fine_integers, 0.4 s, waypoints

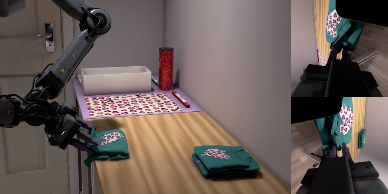R 297 -36 39, 81 14 -57, 57 10 82, 20. L 274 94 39, 81 15 -57, -56 -9 -82, 20. Base. Camera 403 -1373 595, 5 96 -28, 100 -5 1
29665,-3614,3880,15167,18062,9372,2036,27359,9440,3948,-17499,14749,-7622,2002,0,0,0

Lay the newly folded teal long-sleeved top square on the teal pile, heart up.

27941,-4146,4754,15157,18042,9381,2036,25615,9420,4815,-17493,14734,-7622,2003,13,-2,0
